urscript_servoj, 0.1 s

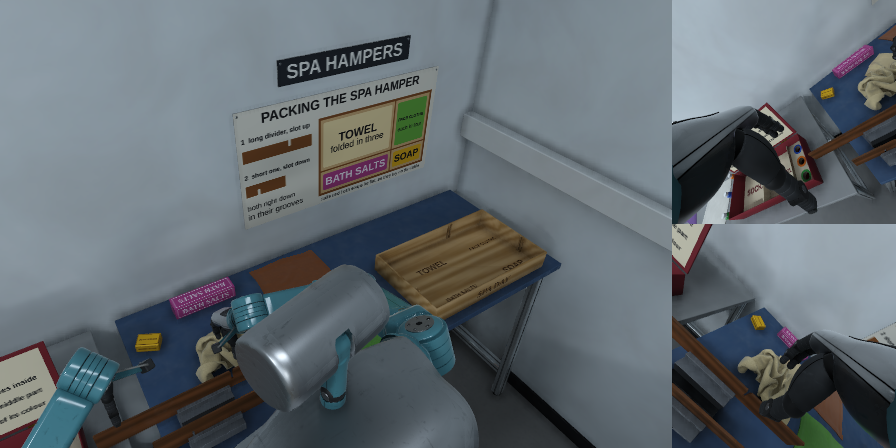R joints 69 22 -69 114 32 -105 78, 473 -63 234, 2 -1 -100, 100 -9 2, 64, tips 15 7 124, 21 86 126, 4 88 125. L joints 66 50 -37 131 58 -109 57, 433 233 349, 0 0 -100, -100 0 0, 96, tips 15 12 123, 21 -106 124, 4 -106 125. Torso joints 382. Base. Camera -268 311 1200, 57 -56 -60, -69 -72 2
servoj([1.1996, 0.3904, -1.2040, 1.9983, 0.5624, -1.8263, 1.3603]) # right
rq_move(84) # right
set_thumb([0.015, 0.007, 0.124]) # right
set_index([0.021, 0.086, 0.126]) # right
set_middle([0.004, 0.088, 0.125]) # right
servoj([1.1566, 0.8728, -0.6516, 2.2840, 1.0203, -1.8944, 0.9956]) # left
rq_move(0) # left
set_thumb([0.015, 0.012, 0.123]) # left
set_index([0.021, -0.106, 0.124]) # left
set_middle([0.004, -0.106, 0.125]) # left
set_torso([0.382])
set_base([0.000, 0.000, 0.0000])

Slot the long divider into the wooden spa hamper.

servoj([1.1591, 0.2421, -1.2821, 1.8362, 0.4309, -1.7982, 1.4395]) # right
rq_move(141) # right
set_thumb([0.015, 0.019, 0.124]) # right
set_index([0.021, 0.075, 0.126]) # right
set_middle([0.004, 0.076, 0.125]) # right
servoj([1.1565, 0.8735, -0.6502, 2.2843, 1.0216, -1.8937, 0.9957]) # left
